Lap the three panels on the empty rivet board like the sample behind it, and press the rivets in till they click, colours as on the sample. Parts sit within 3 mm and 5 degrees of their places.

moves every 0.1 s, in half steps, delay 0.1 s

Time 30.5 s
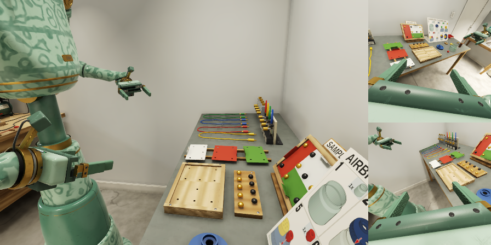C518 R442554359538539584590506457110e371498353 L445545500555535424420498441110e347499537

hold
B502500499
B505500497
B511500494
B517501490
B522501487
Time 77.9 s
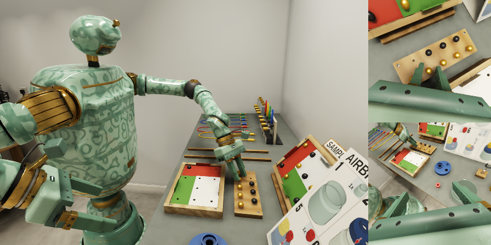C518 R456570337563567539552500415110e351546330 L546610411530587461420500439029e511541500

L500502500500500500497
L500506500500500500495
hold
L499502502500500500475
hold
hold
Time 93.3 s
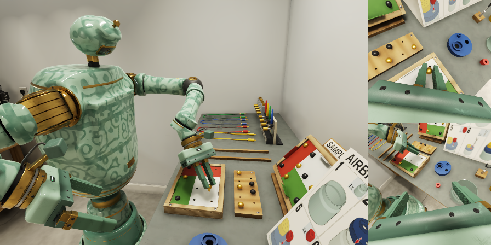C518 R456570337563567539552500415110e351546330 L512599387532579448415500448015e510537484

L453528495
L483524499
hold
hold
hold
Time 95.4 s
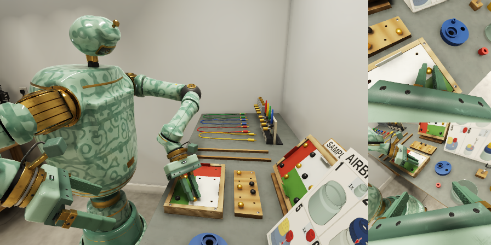C518 R455570337564567539552500415110e351546330 L503609386533578447415501448015e507544479

L499496502
L499494502
hold
hold
L497494500500502500510
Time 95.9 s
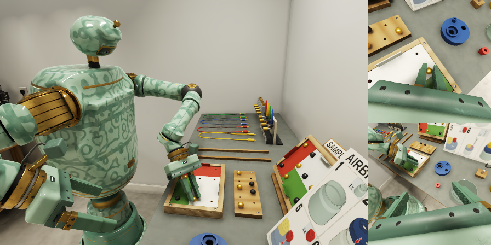C518 R456570337563567539552500415110e351546330 L503609386532579448415500448015e508543479

L497494500500502500506
hold
hold
hold
hold
hold
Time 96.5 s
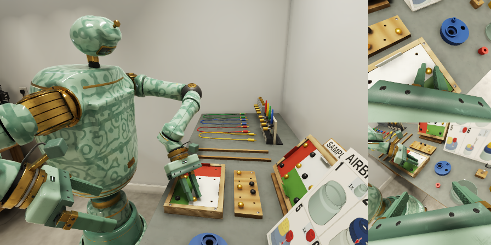C518 R456570337563567539552500415110e351546330 L503608385531579448414500449021e508543479

hold
L502492501500500500503
L504474501
L527466504500498500500
L568470511500496500500e508472525
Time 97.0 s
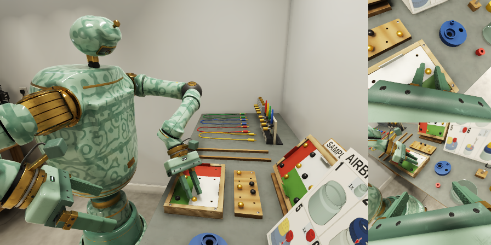C518 R456570337563567539552500415110e351546330 L503605386531579448414500449024e508541480

L605480516500494500504
L621492518502494501500
L629500519502494501500
L629500519502494501500
L621506518500494500500
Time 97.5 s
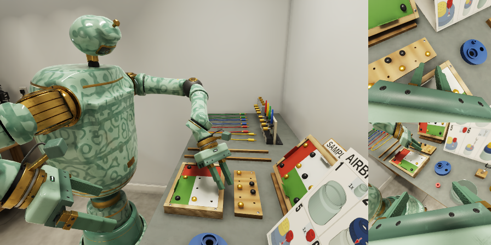C518 R456570337563567539552500415110e351546330 L532602390533580450417500444028e510538486

L610520517501494498500
L580534513501494498500
L541538507
L512532502
hold
